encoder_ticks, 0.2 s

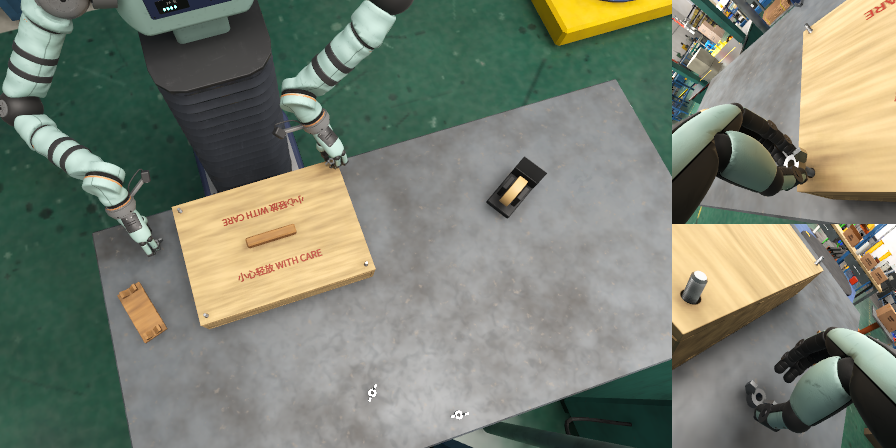R joints 20 47 -28 106 52 -75 54, 477 -266 894, 0 0 -100, 99 13 0, 36, tips 13 15 104, 18 63 105, 3 63 105. L joints 100 52 -120 120 75 -85 162, 442 207 964, 0 0 -100, -82 -57 0, 10, tips 13 -28 105, 18 -50 105, 4 -50 105. Torso joints 335. Base. Camera 945 44 2091, -29 10 -95, 31 95 1
2278,2587,1730,3257,2643,1192,2664,36,13,15,104,18,63,105,3,63,105,3185,2635,679,3413,2897,1084,3896,10,13,-28,105,18,-50,105,4,-50,105,335,0,0,2048

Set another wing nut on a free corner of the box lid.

2273,2579,1725,3243,2628,1209,2654,36,13,14,104,18,63,105,3,64,105,3182,2635,678,3412,2894,1085,3897,0,17,-46,99,17,-37,99,4,-46,103,335,0,0,2048
